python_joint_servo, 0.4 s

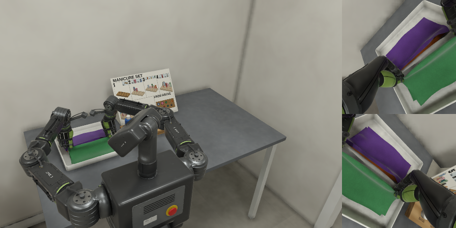R joints 96 11 -94 52 85 -77 37, 626 -65 60, -32 -3 -95, 94 8 -32, 0, tips 15 40 125, 22 52 126, 5 53 126, -13 47 122, -28 49 109. L joints 90 22 -81 60 75 -82 33, 626 143 62, -30 2 -95, -95 8 30, 0, tips 15 -40 126, 22 -52 126, 3 -49 125, -12 -47 122, -27 -49 110. Torso joints 277. Base. Camera -602 320 967, 72 -46 -51, -52 -86 5
right.servo_j([1.683, 0.190, -1.635, 0.906, 1.489, -1.349, 0.648])
right.gripper.move(0.000)
right.move_thumb(0.015, 0.040, 0.125)
right.move_index(0.022, 0.052, 0.126)
right.move_middle(0.005, 0.053, 0.126)
right.move_ring(-0.013, 0.047, 0.122)
right.move_little(-0.028, 0.049, 0.109)
left.servo_j([1.579, 0.390, -1.408, 1.047, 1.314, -1.429, 0.568])
left.gripper.move(0.000)
left.move_thumb(0.015, -0.040, 0.126)
left.move_index(0.022, -0.052, 0.126)
left.move_middle(0.003, -0.049, 0.125)
left.move_ring(-0.012, -0.047, 0.122)
left.move_little(-0.027, -0.049, 0.110)
torso.move(0.277)
base.move(0.000, 0.000, 0.000)

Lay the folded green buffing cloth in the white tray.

right.servo_j([1.681, 0.192, -1.636, 0.907, 1.486, -1.345, 0.648])
right.move_thumb(0.017, 0.064, 0.115)
right.move_index(0.020, 0.038, 0.121)
right.move_middle(0.005, 0.045, 0.122)
left.servo_j([1.577, 0.389, -1.409, 1.045, 1.310, -1.426, 0.568])
left.move_thumb(0.017, -0.065, 0.116)
left.move_index(0.020, -0.037, 0.120)
left.move_middle(0.005, -0.044, 0.123)
left.move_little(-0.027, -0.050, 0.110)
